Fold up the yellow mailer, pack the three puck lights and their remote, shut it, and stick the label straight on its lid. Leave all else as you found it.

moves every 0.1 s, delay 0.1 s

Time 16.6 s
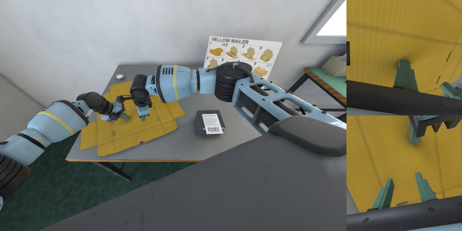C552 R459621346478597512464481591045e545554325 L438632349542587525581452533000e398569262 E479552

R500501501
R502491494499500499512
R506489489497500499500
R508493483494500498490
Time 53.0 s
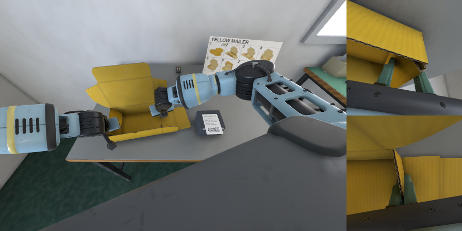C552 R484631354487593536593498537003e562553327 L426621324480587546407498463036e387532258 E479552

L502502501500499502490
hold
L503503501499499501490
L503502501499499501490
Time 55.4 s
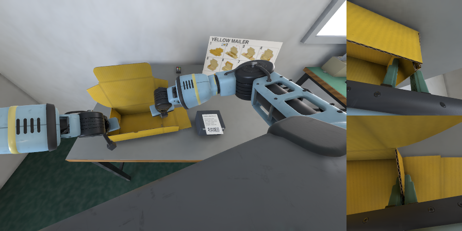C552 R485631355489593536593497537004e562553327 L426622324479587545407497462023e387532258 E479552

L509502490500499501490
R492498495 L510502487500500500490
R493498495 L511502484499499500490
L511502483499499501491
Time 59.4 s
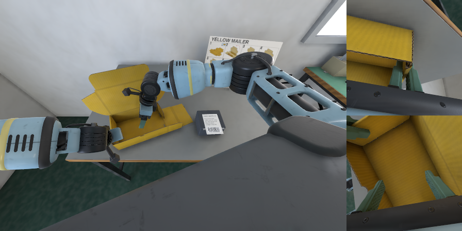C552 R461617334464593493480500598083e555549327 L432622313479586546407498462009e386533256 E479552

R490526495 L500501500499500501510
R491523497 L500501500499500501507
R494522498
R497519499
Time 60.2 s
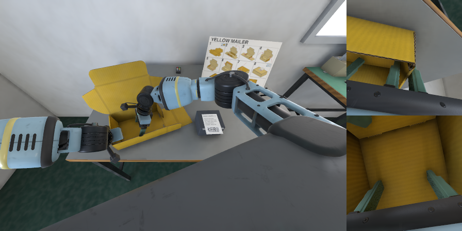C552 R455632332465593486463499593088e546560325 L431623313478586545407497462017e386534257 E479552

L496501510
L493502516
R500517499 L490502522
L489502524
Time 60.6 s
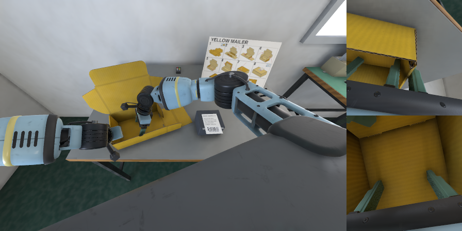C552 R455632333465593486463499593088e546560325 L430623316479587545407497463017e386534258 E479552

L489502524500501501500
L490502521e504498504
L492502516501500500483e503498503
L494501510501500500500
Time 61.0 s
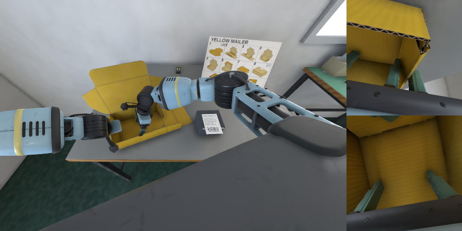C552 R455632333465593487463499593088e546560325 L427624324479587545407496464017e387534259 E479552

hold
hold
hold
hold
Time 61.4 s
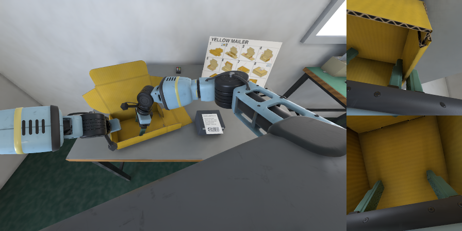C552 R456632333465593487463499593088e546560325 L426624325480587546407498464009e387534259 E479552

hold
hold
hold
hold
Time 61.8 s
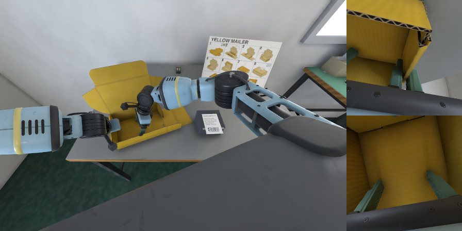C552 R456632333465593487463499593088e546560325 L426624325480587546407498464009e387534259 E479552

hold
L499500506
L499500506500500502506
L499502506
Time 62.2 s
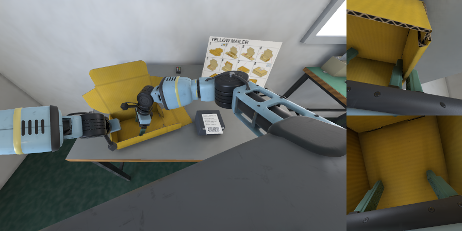C552 R456632333465593487463499593088e546560325 L426624325480587546407498464008e387534259 E479552

L499504506500500502506
L499508506
L499513506500500501506
L499517505499500501506
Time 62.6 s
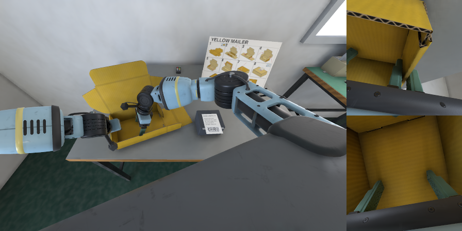C552 R455632333465593487463499593088e546560325 L426624325479586546407497464010e387534260 E479552

L500519504e501517502
L500520503499500500506e500521501
L500519502e501518501
L500519502e503515503
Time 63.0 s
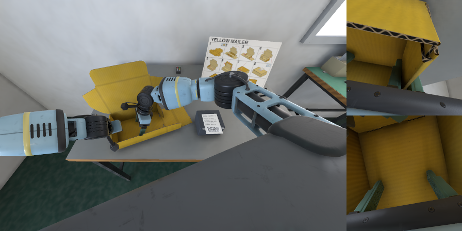C552 R455632333465593487463499593088e546560325 L426628326480587545407498463011e387539259 E479552

L500519503
L500519503
hold
hold
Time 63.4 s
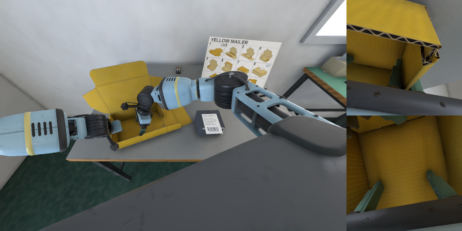C552 R455632333465593487463499593088e546560325 L426629326481588543407498463010e387540260 E479552

hold
L500517504503501503510
hold
L499517504
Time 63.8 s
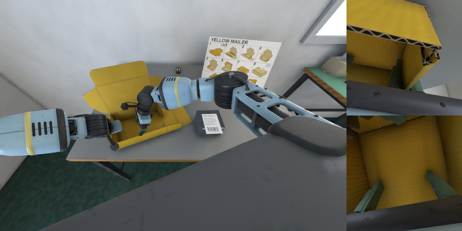C552 R455632333465593487463499593088e546560325 L426629326481588543407498463014e387540260 E479552

L498517504504499504500
hold
L497516504505498504492
L497516504505498504480
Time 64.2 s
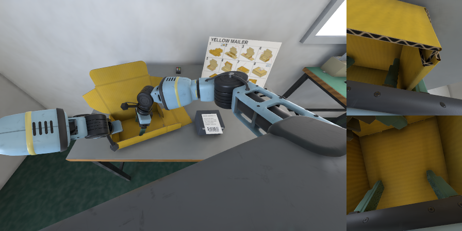C552 R455632333465593487463499593088e546560325 L426630326483589542406498465020e387540260 E479552

hold
hold
hold
L499517504
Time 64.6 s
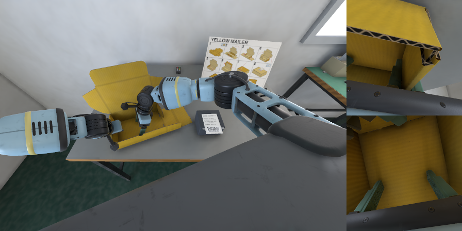C552 R455632333465593487463499593088e546560325 L426630326482589542407499463010e387540260 E479552

hold
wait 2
L499518505504501505510
L499519505504501505503
L499520504
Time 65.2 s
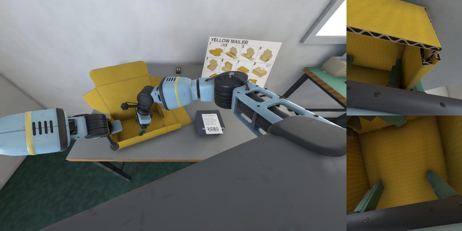C552 R455632333465593487463499593088e546560325 L426630326482589542407499464019e387540260 E479552

L498521504
hold
L498521504505499504487
hold
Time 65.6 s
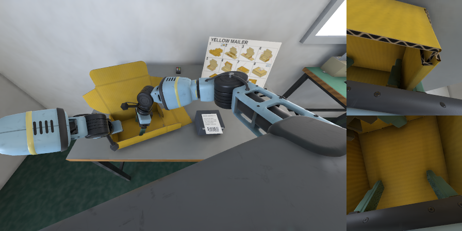C552 R455632333465593487463499593088e546560325 L426630326483589541407498464011e387540260 E479552

L499522505
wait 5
L498522505505501506510
L497522504505501507508
L496521504504500509500
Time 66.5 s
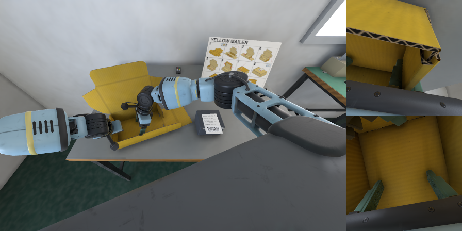C552 R455632333465593487463499593088e546560325 L426630326482590541407498464018e387540260 E479552

L495521503504499509500
L494520503505499509500
L493520503505499509500
L493520503505499509500
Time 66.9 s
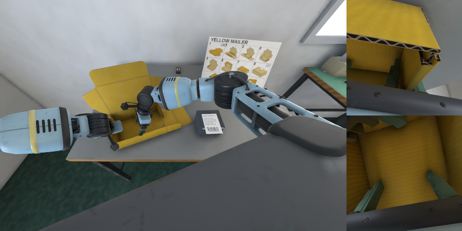C552 R455632333465593487463499593088e546560325 L425630325479589539406493465017e388540261 E479552

L494521503505498508500
L494521503
hold
hold
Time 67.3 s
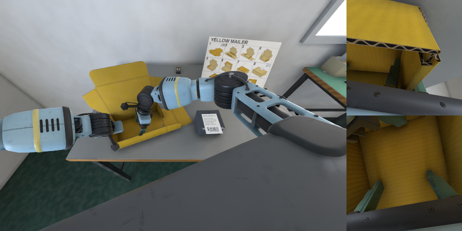C552 R455632333465593487463499593088e546560325 L425630325476589539407490466017e389540262 E479552

hold
hold
hold
hold
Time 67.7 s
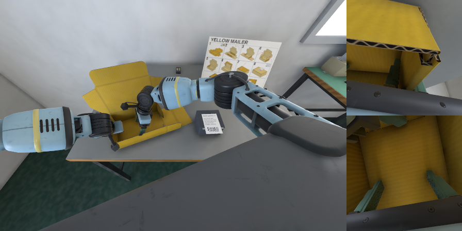C552 R455632333465593487463499593088e546560325 L425630325476589539407489466017e389540262 E479552

R501508498 L496518503507498502497
R501498499500499499487e501493502 L498515504508498499500
R504483500 L499513504508498498496
R506468503500501499481 L499511504509498498486
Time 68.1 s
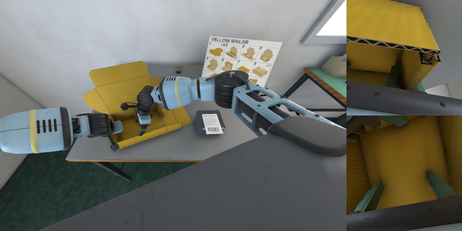C552 R456631332466593486463500593081e547559325 L426630325479589540406494466014e388540260 E479552

R512461503499509498500
R516461501498518495487 L497512503
R523462499497527493500e520465505
R528464494496533491486
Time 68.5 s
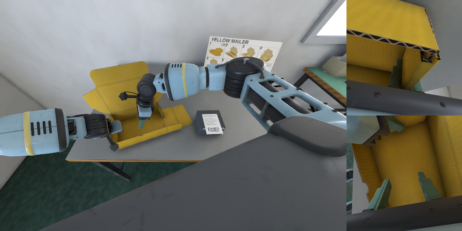C552 R461615332467594490476501597049e553549327 L426630325483589542407499464009e387540258 E479552

R534469489495536490500
R538475486495537490486
R542481483496538490500e523473498
R545488480495538490487
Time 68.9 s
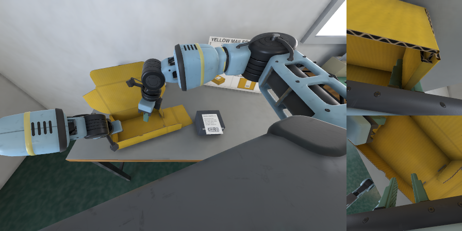C552 R477600327478598501534507594022e565532328 L426630325483589542407499464009e387540259 E479552

R545499478495538490500
R544511478495538489492
R538525482495537489500e512503500
R531535486495534491500e504510500
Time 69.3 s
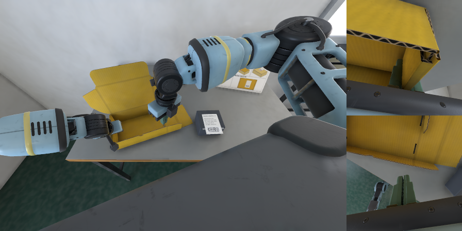C552 R494599318491600504575504566000e572529327 L426630325483589542407499464009e387540259 E479552

R521540492497522494500
R511540497
R505541500
R502535505500500500500
